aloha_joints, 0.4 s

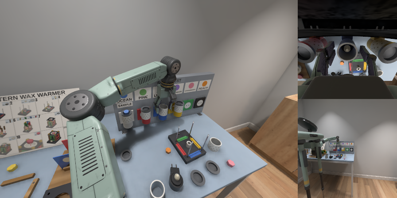R joints -21 113 74 94 71 101 102, 664 -254 163, 11 0 -99, -1 -100 0, 72. Torso joints 546. Base. Camera 242 -28 500, 82 -27 -51, -31 -95 0
[-0.361, 1.976, 1.299, 1.645, 1.241, 1.765, 1.779, 0.60, 0.546, 0.000, 0.000, 0.000]

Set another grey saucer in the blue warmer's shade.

[-0.434, 2.004, 1.253, 1.790, 1.178, 1.755, 1.566, 0.60, 0.545, 0.000, 0.000, 0.000]
